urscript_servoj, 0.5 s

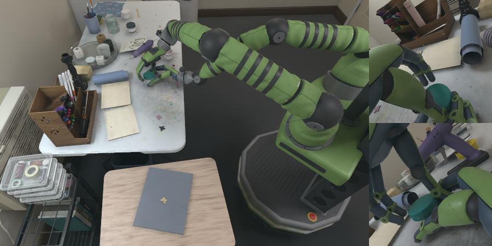R joints -41 90 -9 57 30 -38 46, 773 374 756, 45 83 -33, 89 -45 10, 47, tips 20 19 148, 21 81 146, 6 82 146. L joints 12 61 26 67 85 -88 -58, 781 365 784, 3 23 -97, -13 -97 -23, 77, tips 24 7 144, 23 -85 144, 6 -85 144. Torso joints 348. Camera 44 892 1569, 42 -44 -80, -73 -68 -1
servoj([-0.7128, 1.5642, -0.1504, 0.9965, 0.5224, -0.6585, 0.7953]) # right
rq_move(154) # right
set_thumb([0.020, 0.019, 0.148]) # right
set_index([0.021, 0.081, 0.146]) # right
set_middle([0.006, 0.082, 0.146]) # right
servoj([0.2063, 1.0643, 0.4601, 1.1760, 1.4834, -1.5424, -1.0196]) # left
rq_move(88) # left
set_thumb([0.024, 0.007, 0.144]) # left
set_index([0.023, -0.085, 0.144]) # left
set_middle([0.006, -0.085, 0.144]) # left
set_torso([0.348])

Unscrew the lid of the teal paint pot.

servoj([-0.7121, 1.5659, -0.1488, 0.9966, 0.5249, -0.6571, 0.7956]) # right
rq_move(187) # right
set_thumb([0.021, 0.068, 0.140]) # right
set_index([0.019, 0.037, 0.129]) # right
set_middle([0.006, 0.056, 0.138]) # right
servoj([0.3388, 0.8997, 0.4951, 1.5200, 1.2533, -1.1818, -1.1456]) # left
rq_move(97) # left
set_thumb([0.016, 0.003, 0.145]) # left
